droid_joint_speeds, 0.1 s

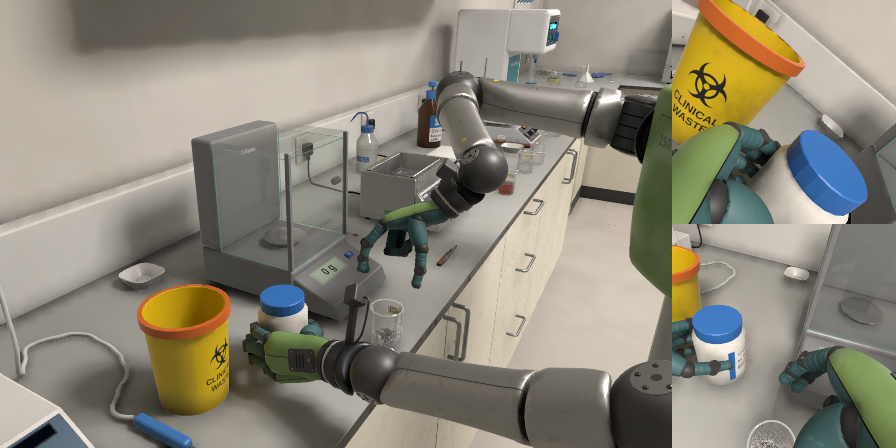R joints 97 31 -103 121 45 -84 140, 527 -42 1038, 25 37 -89, 82 -57 0, 82, tips 15 -2 124, 24 95 125, 7 96 125, -10 40 66, -22 39 59. L joints 68 31 -94 74 -71 -8 -131, 699 7 964, 17 -95 -27, -98 -18 1, 71, tips 15 -5 124, 21 -90 125, 4 -91 125, -12 -90 122, -27 -87 109. Camera 623 745 1448, -1 -92 -38, -100 1 0

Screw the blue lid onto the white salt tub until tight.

[-0.22, -0.05, -0.09, -0.07, -0.25, 0.05, 0.08, 0.14, 0.000, 0.000, 0.000, 0.000, 0.000, 0.000, 0.000, 0.000, 0.000, 0.000, 0.000, 0.000, 0.000, 0.000, 0.000, 0.00, 0.00, 0.01, 0.00, -0.01, 0.00, 0.00, 0.25, 0.000, 0.000, 0.000, 0.000, 0.000, 0.000, 0.000, 0.000, 0.000, 0.000, 0.000, 0.000, 0.000, -0.010, 0.000]
